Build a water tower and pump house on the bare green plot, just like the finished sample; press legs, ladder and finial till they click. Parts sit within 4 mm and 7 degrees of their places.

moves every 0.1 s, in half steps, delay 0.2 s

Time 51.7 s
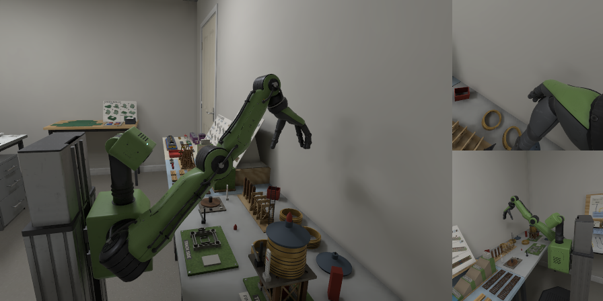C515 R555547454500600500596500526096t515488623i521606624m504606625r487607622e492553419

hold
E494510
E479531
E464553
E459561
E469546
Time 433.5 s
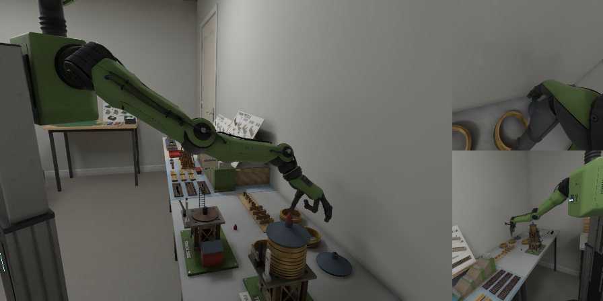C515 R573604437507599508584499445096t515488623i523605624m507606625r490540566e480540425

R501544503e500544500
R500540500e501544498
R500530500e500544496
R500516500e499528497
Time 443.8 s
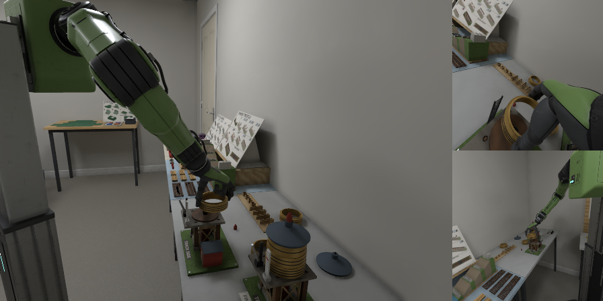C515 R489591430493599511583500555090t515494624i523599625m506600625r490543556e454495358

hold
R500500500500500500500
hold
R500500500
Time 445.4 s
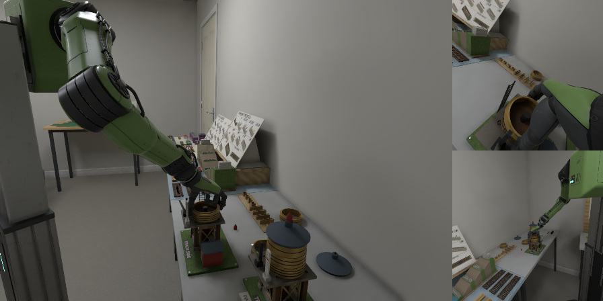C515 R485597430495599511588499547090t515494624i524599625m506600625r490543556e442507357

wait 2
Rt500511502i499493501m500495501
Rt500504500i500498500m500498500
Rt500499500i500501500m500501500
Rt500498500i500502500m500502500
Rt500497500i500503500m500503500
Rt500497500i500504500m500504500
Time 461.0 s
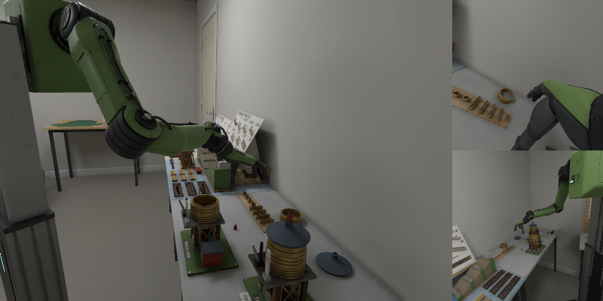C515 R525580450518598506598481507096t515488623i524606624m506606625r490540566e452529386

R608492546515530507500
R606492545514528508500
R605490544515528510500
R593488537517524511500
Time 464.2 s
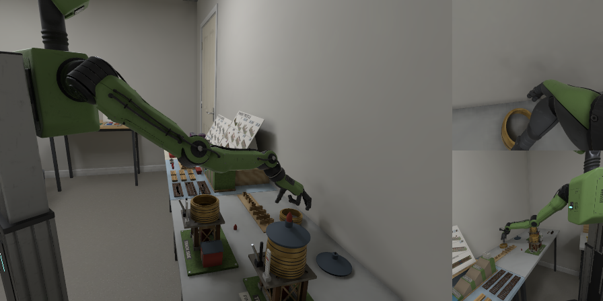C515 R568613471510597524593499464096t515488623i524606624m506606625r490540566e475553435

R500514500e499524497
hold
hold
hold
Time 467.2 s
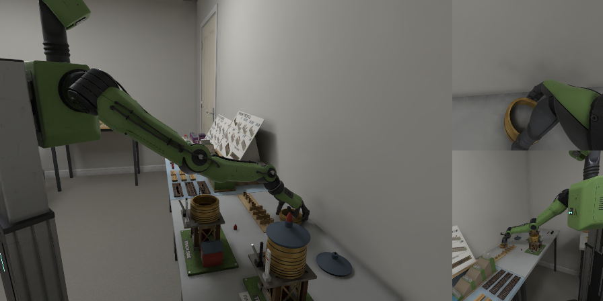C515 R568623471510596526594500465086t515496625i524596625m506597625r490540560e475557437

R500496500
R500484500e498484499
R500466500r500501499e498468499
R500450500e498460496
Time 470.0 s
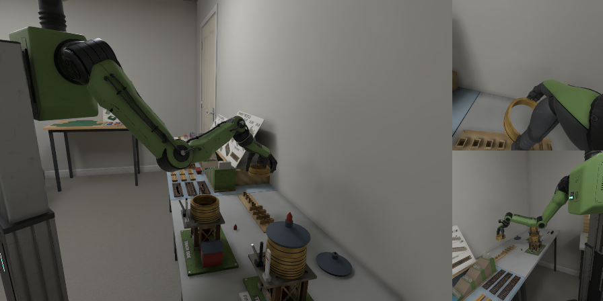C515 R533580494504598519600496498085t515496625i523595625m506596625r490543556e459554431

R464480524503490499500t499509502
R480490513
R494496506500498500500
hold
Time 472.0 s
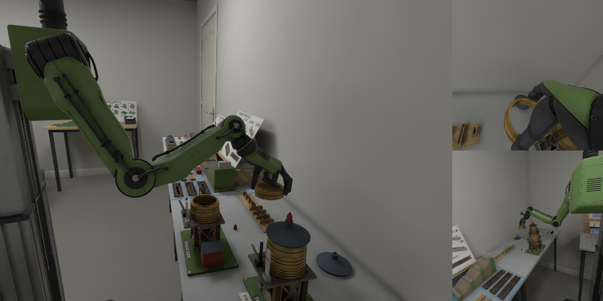C515 R535574417513598517592495460086t515495625i523595625m506596625r490543556e443556389

R500500502 B500500486
R500500504
hold
hold
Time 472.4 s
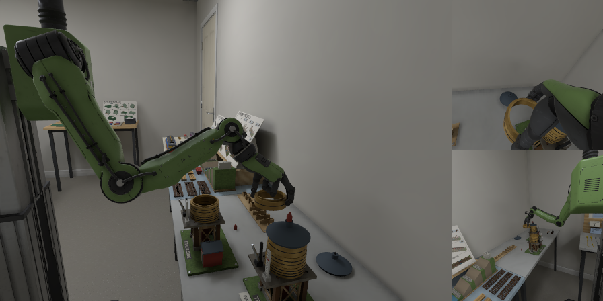C515 R533574408514598516589495455086t515495625i523595625m506596625r490543556e440556385

hold
R500498498
hold
hold
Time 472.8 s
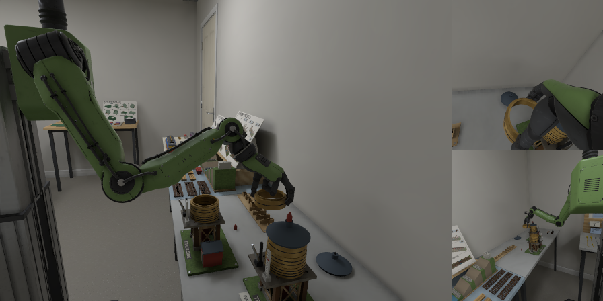C515 R533574408514598516589495456086t515495625i523595625m506596625r490543556e441556385

R480500510500496502500
R458502522500494502500
R434504531500490504500
R418504539500486504500
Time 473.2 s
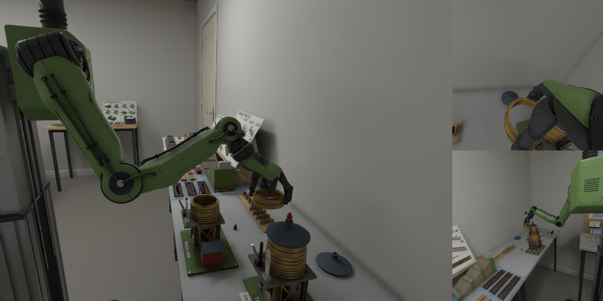C515 R528574411512598516591496458086t515495625i523595625m506596625r490543556e438558385

R408506543502484504500
R404510545504482504500
R402512545504482504500
R402514545506482502500
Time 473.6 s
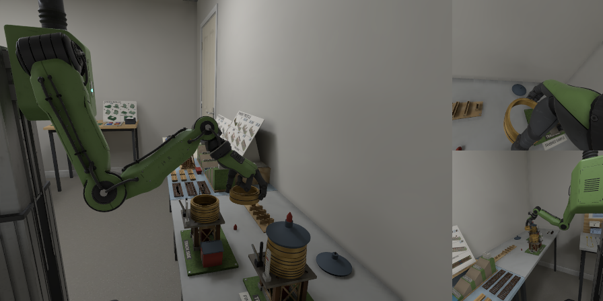C515 R508576420508598519595498470086t515495625i523595625m506596625r490543556e426564386

R408516541508482502500t501509501
R418516535506484502500
R436514527506488502500
R458510520504492500500
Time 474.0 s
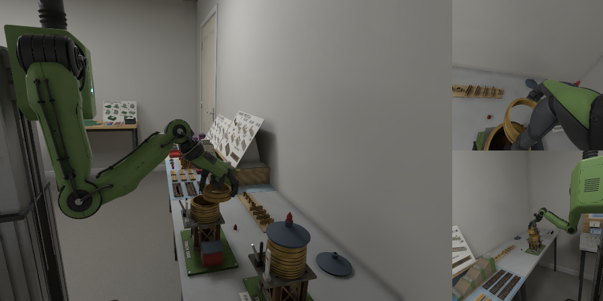C515 R489579427504597524598500481085t515495625i523595625m506596625r490543556e409569389

R478506512
R492502506502498500500
hold
hold
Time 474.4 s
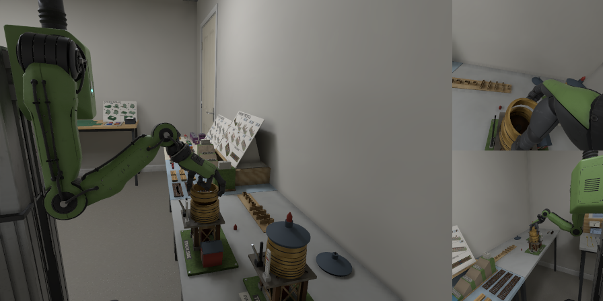C515 R485580429504597526599500484085t515495625i523595625m506596625r490543556e402570390

R502506502498496500500
R502514504496492498500
R500516504496492498500
R498514502
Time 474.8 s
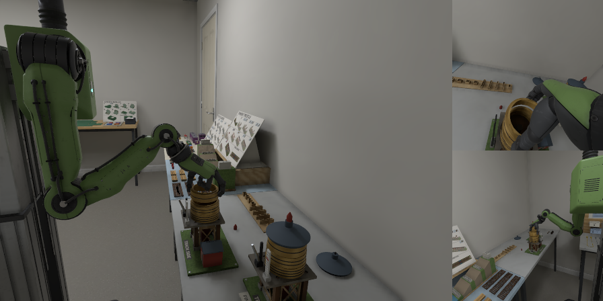C515 R485582430503597524599499488085t515495625i523595625m506596625r490543556e401570390

R500514500
R500514500t499508502
R502508500
R502504500
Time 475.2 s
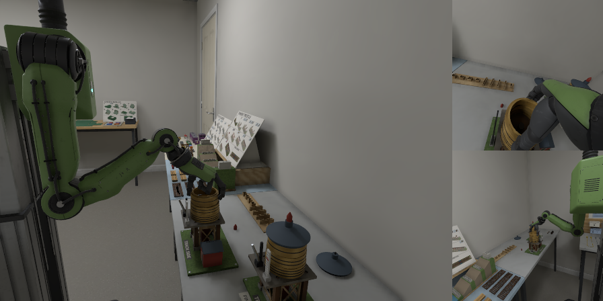C515 R485584430504597524599499489086t515495625i523595625m506596625r490543556e400570390

hold
hold
R502502498
R502500498
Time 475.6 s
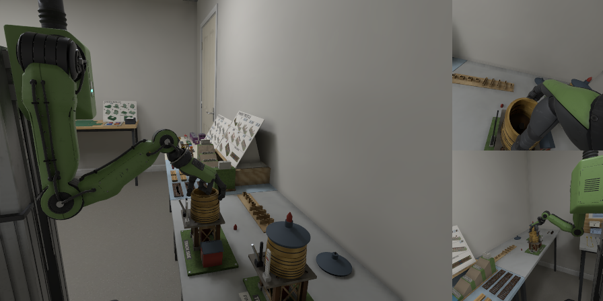C515 R485584430504597524599499489087t515493625i523595625m506596625r490543556e400570390

R502500496500502500500
R502500496
hold
R500502500
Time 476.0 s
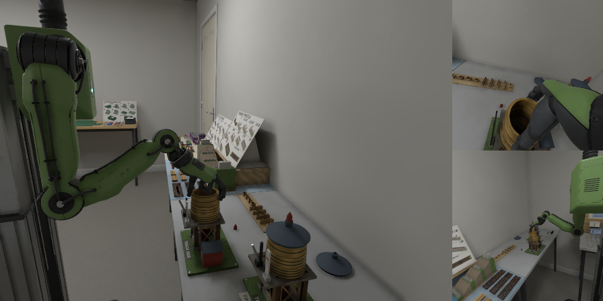C515 R486584429504597524599499488087t515494625i523595625m506596625r490543556e400570389

R500502502
R500502502500498500500
R500500502
hold
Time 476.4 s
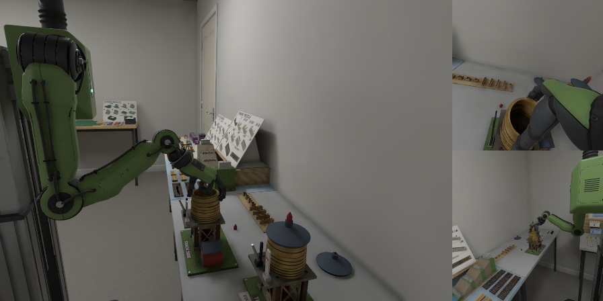C515 R486584430504597524599499488087t514494625i523595625m506596625r490543556e400570390

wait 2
R500498498
R502498498500502500500
R504498496
R504498496500502500500t501510502
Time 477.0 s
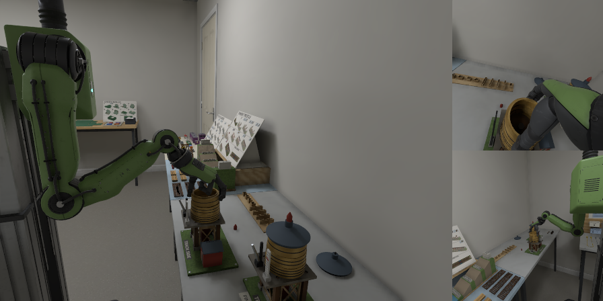C515 R486584430504597524599499488086t514494625i523595625m506596625r490543556e400570390

R502500496
R500502498
R500502502
R500502502500498500500
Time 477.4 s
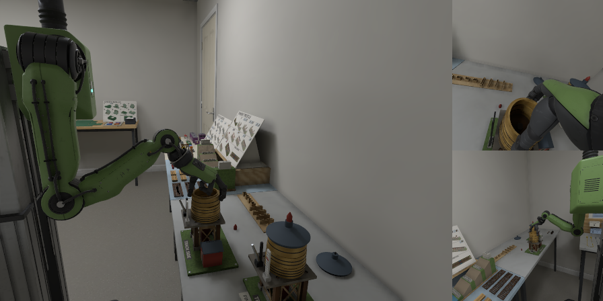C515 R486584429504597524599499487086t515494625i523595625m506596625r490543556e401570389

R500502502
hold
hold
hold
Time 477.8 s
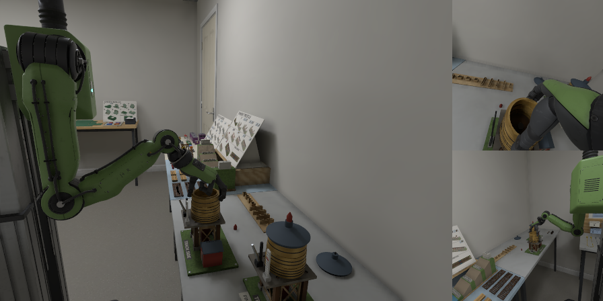C515 R486584429504597524599499488086t515494625i523595625m506596625r490543556e400570390

hold
Rt500508502i500496501m500498501
Rt500503500i500499500m500499500
Rt500499500i500501500m500501500
Rt500498500i500502500m500502500
Rt500497499i500503500m500503500
Rt500498499i500504500m500504500
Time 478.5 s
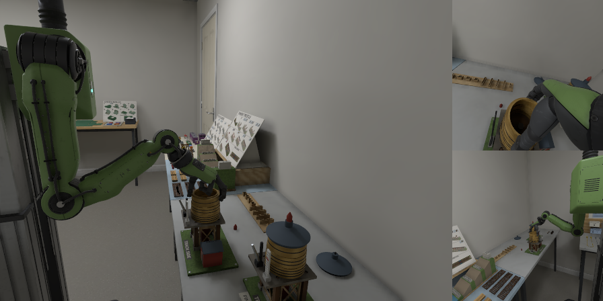C515 R486584430504597524599499488091t515491624i523597625m506597625r490543556e400570390

Rt500498500i500505500m500506500r500498504
Ri500505500r500497506
Rt500501500r500498507
Rt500501501r500500506
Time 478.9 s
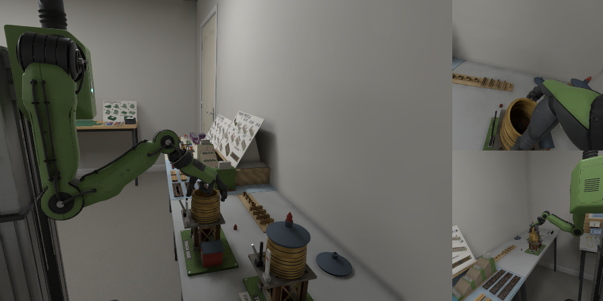C515 R486584429504597524599499488096t515488623i524604625m506604626r490540561e400570389

R500498500r500500504
R500490500
R500480500r500500501
R500476500
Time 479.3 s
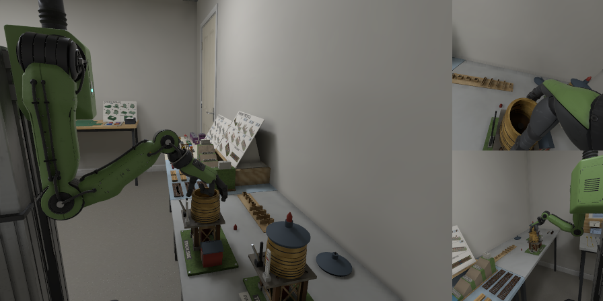C515 R486583429504597524599499488096t515490624i523602625m506604626r490540565e401570389

R500474500500500498500
R500474500
R498476500500500498500
hold
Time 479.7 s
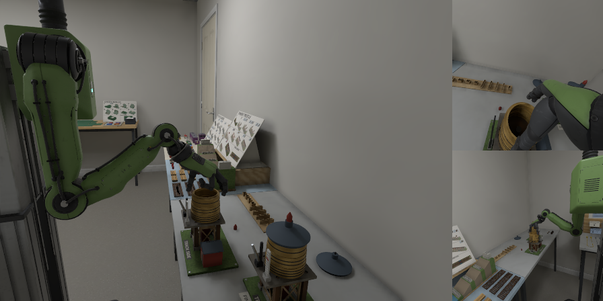C515 R486578429505597523599498488096t515490624i523602625m506604626r490540566e403570390

R500494500
hold
hold
R520498488498504500500t500506501i500498500m500497500
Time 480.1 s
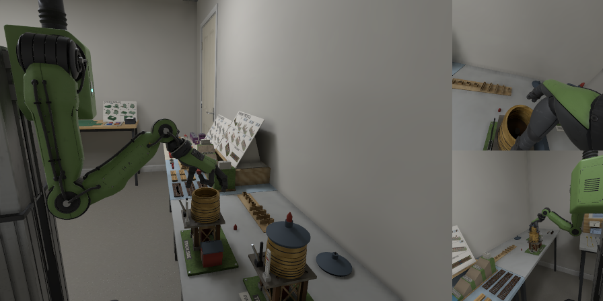C515 R486576429505597523599497488096t515490624i523602625m506604626r490540566e404570390

R542494476494510500500t500514501i500490500m500489500
R566490461492516502500t500513501m500489500
R583490451490520502500t500510500i500494499m500489500
R591492443490522500500t500509499i500492499m500488499
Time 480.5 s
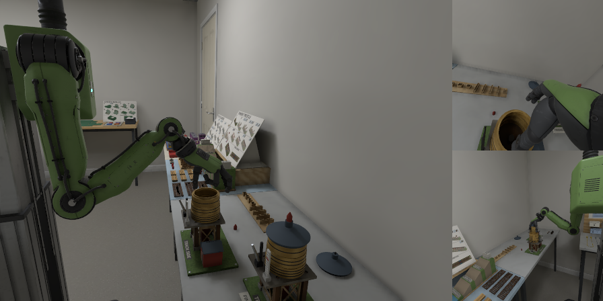C515 R493575425506598520598497481077t515502625i523593626m506595626r490540566e412568387

R593494439490522500500t500510500i500490500m500488500
R593492437492522500500t500511500i500489500m500488500
R593492435492522498500t500511500i500489500m500488500
R593496433494520498500t500509500i500489500m500493500
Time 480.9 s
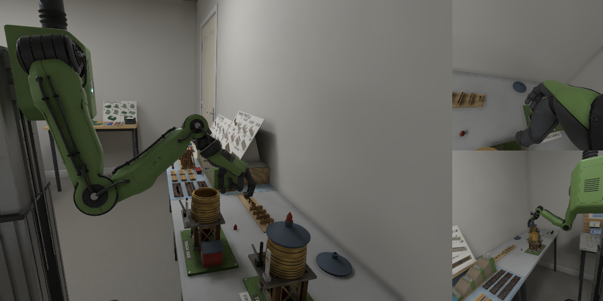C515 R513574412508599512594497466052t515514625i523582626m506580625r490540566e429562383

R591496433496520496500t500502500i500494500m500495500
R585496437498518496500t500503500i500495500m500497500
R573496441498516496500i500498500m500498500
R556496455500512496500t500507499i500496499m500497499r500500499
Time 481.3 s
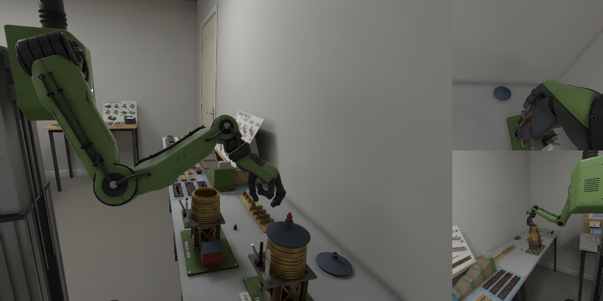C515 R533573399511599508588494453036t515521625i523572626m506571625r490540566e441554380

R538496466500508496500t500502500i500498500m500499500r500500501
R518498482i501500500
hold
Rt500499500i500501500
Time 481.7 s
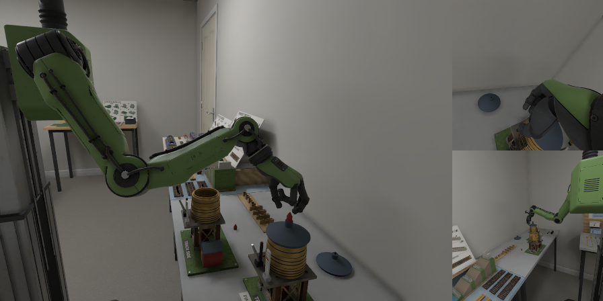C515 R542573391513599507585493447030t515524625i524569625m506570625r490540567e447550379

Rr500500499
R500500500 B500500501
B500500509
B500500524
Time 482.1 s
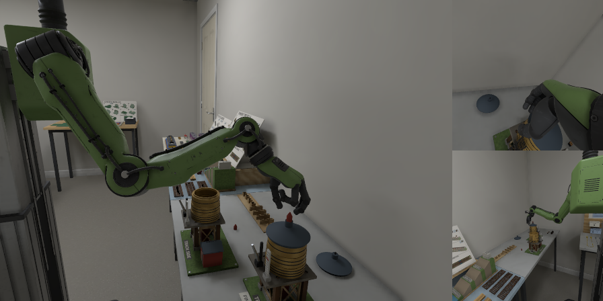C515 R542573391513599507585492448031t515524625i524570625m506570625r490540566e447550379

B500500542
R502500504 B500500555
R502500506 B500500565
B500500569
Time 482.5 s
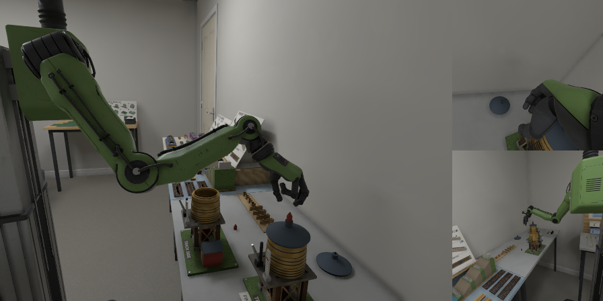C515 R546573415512599509591492459031t515524625i524570625m506570625r490540566e452550388

B500500568
B500500562
B500500552
B500500539
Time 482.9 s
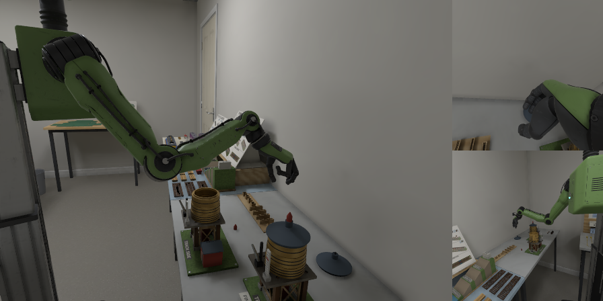C515 R547573447510599511597493476031t515524625i524570625m506570625r490540566e460550407

R499500497 B500500523
hold
R500500496
hold
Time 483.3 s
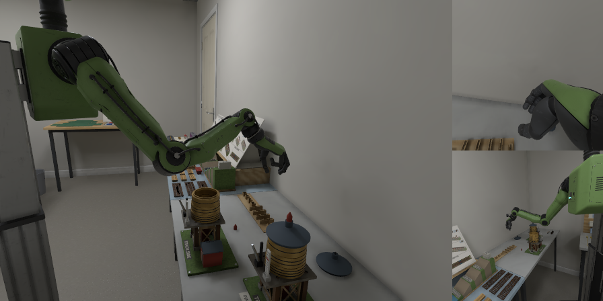C515 R545573461510599511598492483031t515524625i524570625m506570625r490540566e462550414

hold
hold
R516500483500506500500
R531500461499514502500
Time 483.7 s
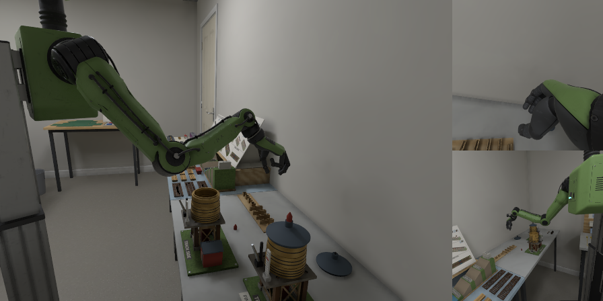C515 R545573461510599511598492483031t515524625i524570625m506570625r490540566e462550414

R551498441499522502500
R560500428499528502500
R567500417499530502500
R569498412501530503500
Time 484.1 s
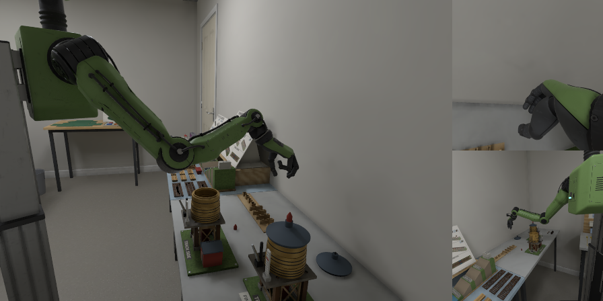C515 R555573450510599509595493469031t515524625i524570625m506570625r490540566e467545412

R568498409502530501500
R567498407504530500500
R564500403507530499500
R559498405509528495500
